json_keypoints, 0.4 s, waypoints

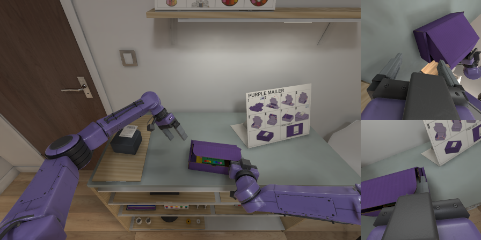R 566 -130 926, 94 5 -35, 3 -100 -6, 2. L 603 155 942, -10 -59 -80, -34 -74 58, 94. Base. Head 14 41. Camera 132 21 1468, 74 19 -65, 24 -97 0
{"right": {"points": [453.3, -135.5, 967.7, 565.2, -118.7, 926.3, 565.9, -140.6, 925.1]}, "left": {"points": [615.1, 224.9, 1038.7, 582.9, 112.7, 975.3, 622.3, 196.7, 909.1]}, "base": [0.0, 0.0, 0.000], "head": [0.247, 0.707]}

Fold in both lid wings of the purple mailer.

{"right": {"points": [453.9, -135.9, 967.3, 565.7, -119.9, 925.6, 566.3, -139.9, 924.4]}, "left": {"points": [635.5, 199.2, 989.0, 618.7, 67.6, 984.2, 672.8, 113.2, 894.9]}, "base": [0.2, 0.0, 0.000]}
